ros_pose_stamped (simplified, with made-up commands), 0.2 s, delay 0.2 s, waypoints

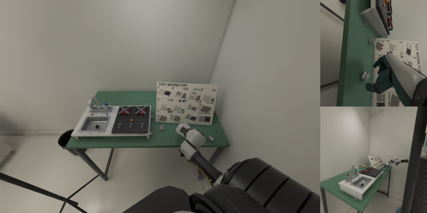R 386 -417 857, 19 -55 -82, 95 32 0, 36, tips 15 12 124, 15 82 125, 6 43 74, -10 40 66, -21 39 60. Base. Head -30 44. Camera 60 -45 1552, 62 -36 -70, -50 -87 0
pose: {position: {x: 0.3864, y: -0.4169, z: 0.8571}, orientation: {x: 0.556, y: 0.773, z: -0.177, w: 0.248}}
gripper: {position: 0.0362}
thumb: {thumb_x: 0.0152, thumb_y: 0.0117, thumb_z: 0.1244}
index: {index_x: 0.0148, index_y: 0.0823, index_z: 0.1250}
middle: {middle_x: 0.0063, middle_y: 0.0434, middle_z: 0.0742}
ring: {ring_x: -0.0097, ring_y: 0.0400, ring_z: 0.0660}
little: {little_x: -0.0214, little_y: 0.0386, little_z: 0.0596}
base: {forward: 0.0000, left: 0.0000, turn_left: 0.000}
head: {pan: -0.525, tilt: 0.767}

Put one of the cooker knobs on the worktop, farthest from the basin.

pose: {position: {x: 0.3865, y: -0.4173, z: 0.8511}, orientation: {x: 0.553, y: 0.773, z: -0.180, w: 0.253}}
gripper: {position: 0.0365}
thumb: {thumb_x: 0.0152, thumb_y: 0.0114, thumb_z: 0.1244}
index: {index_x: 0.0148, index_y: 0.0825, index_z: 0.1251}
middle: {middle_x: 0.0063, middle_y: 0.0434, middle_z: 0.0743}
ring: {ring_x: -0.0098, ring_y: 0.0409, ring_z: 0.0658}
little: {little_x: -0.0212, little_y: 0.0386, little_z: 0.0597}
head: {pan: -0.523, tilt: 0.767}
